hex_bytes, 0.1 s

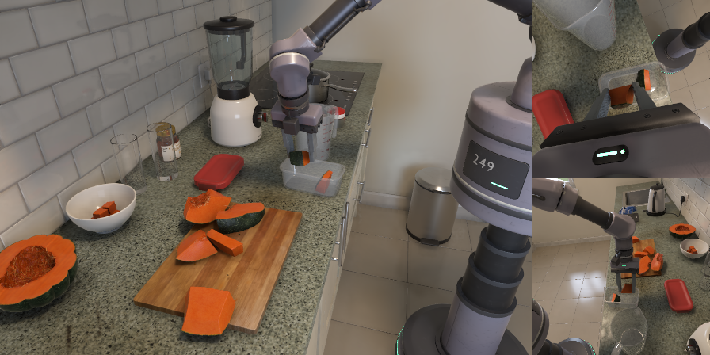R 78 451 889, 14 95 27, 90 0 -44, 49. Camera 547, -1 50 86, 100 3 0

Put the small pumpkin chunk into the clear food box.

8008008008008008009C4
